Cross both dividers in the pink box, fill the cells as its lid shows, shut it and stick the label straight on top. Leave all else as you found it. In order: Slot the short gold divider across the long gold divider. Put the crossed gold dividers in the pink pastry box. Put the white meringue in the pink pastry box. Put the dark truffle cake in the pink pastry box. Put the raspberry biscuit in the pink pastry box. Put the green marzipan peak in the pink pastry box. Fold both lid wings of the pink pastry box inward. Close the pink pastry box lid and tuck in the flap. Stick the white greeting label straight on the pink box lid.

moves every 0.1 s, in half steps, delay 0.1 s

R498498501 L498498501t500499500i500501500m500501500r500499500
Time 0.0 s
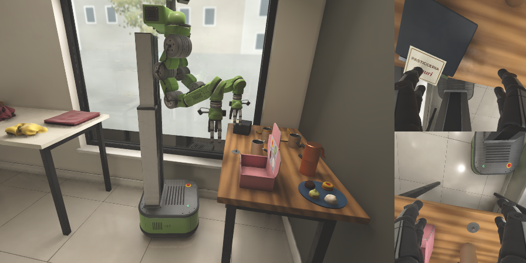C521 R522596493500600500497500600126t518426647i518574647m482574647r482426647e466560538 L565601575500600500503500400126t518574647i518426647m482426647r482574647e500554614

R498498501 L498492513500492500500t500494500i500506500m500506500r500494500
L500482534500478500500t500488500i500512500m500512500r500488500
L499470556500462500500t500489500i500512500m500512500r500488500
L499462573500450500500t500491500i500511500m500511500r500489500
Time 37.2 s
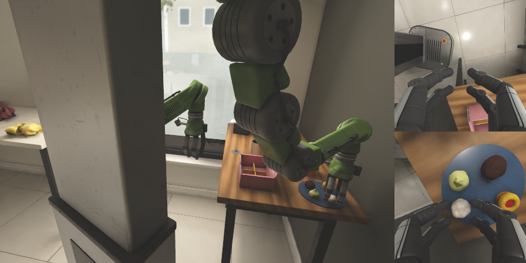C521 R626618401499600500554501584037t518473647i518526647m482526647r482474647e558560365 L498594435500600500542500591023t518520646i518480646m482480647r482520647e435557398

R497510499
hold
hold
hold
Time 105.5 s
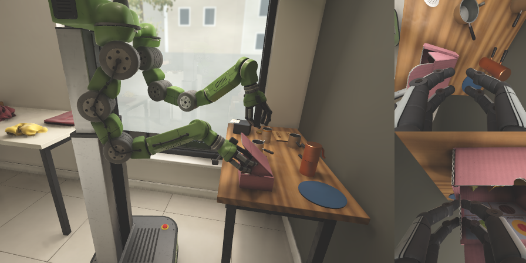C521 R554600424584553486515502599000t518493646i518507646m482508646r482494646e427580418 L570569461533594494594468513018t518517647i518483646m482483647r482516646e489550493

L454536442512536510500
L455534465506522506500
L472522487
hold
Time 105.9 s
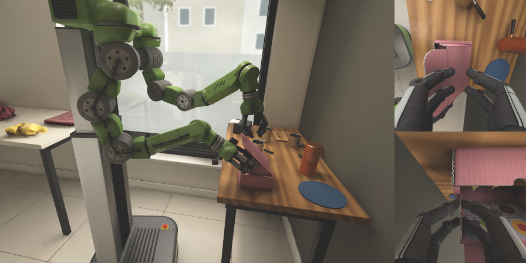C521 R554600423584553486515502599000t518493646i518507646m482508646r482494646e427580418 L561576449524597496596475484018t518517647i518483646m482483647r482516646e487549487

hold
L499500503500500500500
Rt500510495i500487494m500486493r500514493
Rt500503498i500496498m500495498r500505498 L494500502
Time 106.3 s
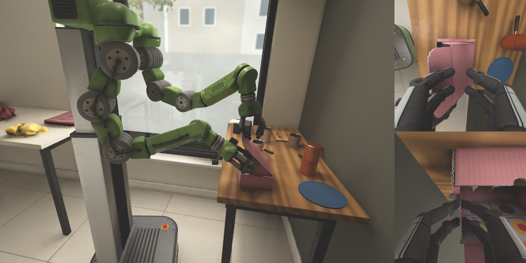C521 R554600423584553486515502599000t518493646i518507646m482508646r482494646e427580418 L560577448524597495595476483018t518517647i518483646m482483647r482516646e486550487

Rt500499500i500501500m500501500r500499500 L494502502
Rt500499500i500501500m500501500r500499500 L494502502
Rt500498500i500501500m500502500r500498500
Rt500498500i500502500m500502500r500498500
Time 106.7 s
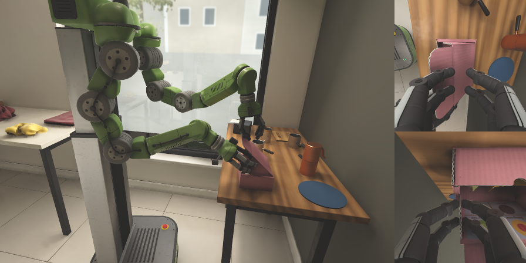C521 R554600423584553486515502599001t518492646i518509646m482509646r482492647e427580418 L559578448524597496595476483018t518517647i518483646m482483647r482516646e485551488

Rt500494500i500506500m500505500r500493500
Rt500489500i500512500m500511500r500488500
R496496501t500484500i500516500m500516500r500484500
R484488504t500484500i500517500m500517500r500483500
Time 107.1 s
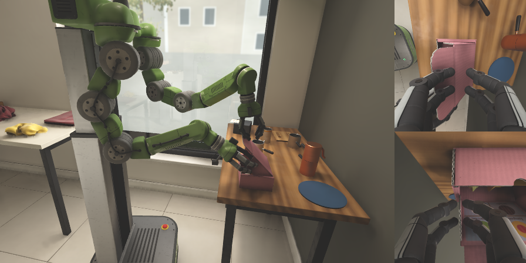C521 R554601423584553486515502599012t518486646i518514646m482514646r482486647e427580418 L559577448524597496595476483018t518517647i518483646m482483647r482516646e485551488

R472480506
R464478507501500502500
R465478502r500497500
R467480484499500504500
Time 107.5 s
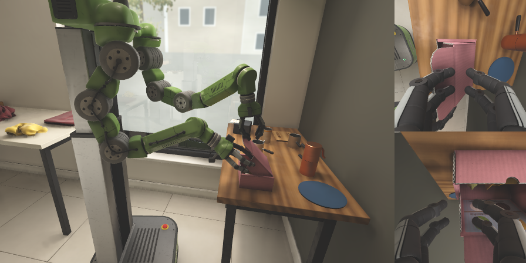C521 R550598424584553486515502599044t518470646i518530646m482530646r482470647e423579417 L559577448524597496595476483018t518517647i518483646m482483647r482516646e485551488

R471484462501500508500 L496502501
R480488428502500512500 L481516505499500492500
R496492406504500516500 L464532507496500484500
R529490398506500517500 L455544510497500480500
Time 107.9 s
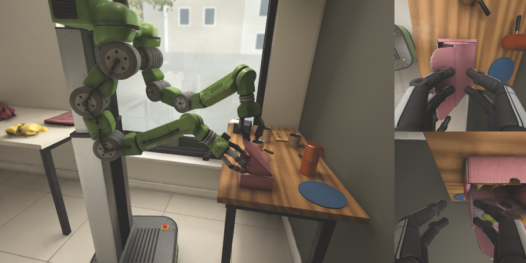C521 R544595416581558487515501599045t518470646i518531646m482531646r482469647e419577418 L558578449526597495595474483018t518517647i518483646m482483647r482516646e484553488

R565490404507498519500 L457548509497500480500
R595486421511498524500 L462552507498500482500i500500501
R607482444513496529500 L472546506498500484500
R613476484516496537500 L482530504498500490500
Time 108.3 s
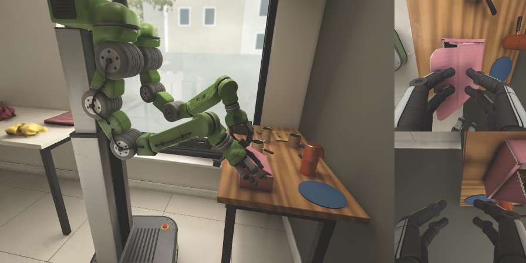C521 R555593397572569492513497599045t518470646i518531646m482531646r482469647e440577419 L550587450539592493590461484018t518517647i518483646m482483647r482516646e471566494

R611476524519496542500 L492508503m500500499
R600484559520496544500 L504476501500500506500
R585496582519496546500 L516450498503500514500m500499500
R569514596519496546500 L525432499502500518500
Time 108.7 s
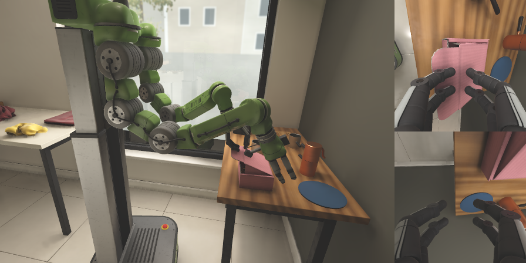C521 R578591399550586505512487598045t518470646i518531646m482531646r482469647e476564411 L549590450541591493589458484018t518517647i518483647m482484646r482516646e468569495

R555528605518496544500 L529430498502500518500
R536540610517496541500 L528430496503500520500
R519546610516496537500 L520436497503500520500
R505556596510498528500 L484454504502500516500
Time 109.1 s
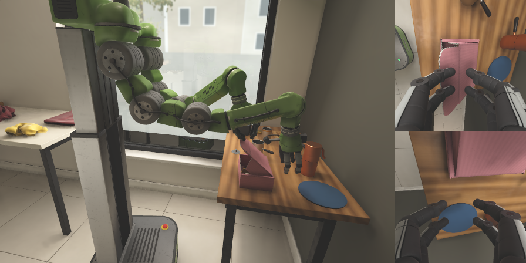C521 R589596420520596518515479597045t518470646i518531646m482531646r482469647e500547415 L555577449529596495594471483018t518517647i518483647m482483646r482516646e480554489

R496562576507498519500e530482519 L448476510502500512500e480468509
R490560544505498509500e516504514 L433492514503500509500e461480516
R489548517e508510504 L438494512503500508500e464482517
R487534505 L460498508
